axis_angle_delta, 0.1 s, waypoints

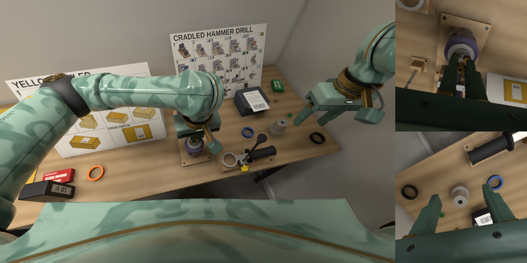R 347 -326 219, 0 1 -100, 0 100 1, 61. L 328 0 159, 10 2 -100, -21 98 0, 12. Base. Camera 116 -1 555, 51 -1 -86, -1 -100 0

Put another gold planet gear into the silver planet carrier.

right position: 0.0 0.0 0.0; rotation: -0.46 -0.89 -0.07 0.2
left position: 0.1 0.3 -1.9; rotation: -0.16 -0.31 0.94 0.3; gripper: 0.0
base: 0.0 -0.1 0.1
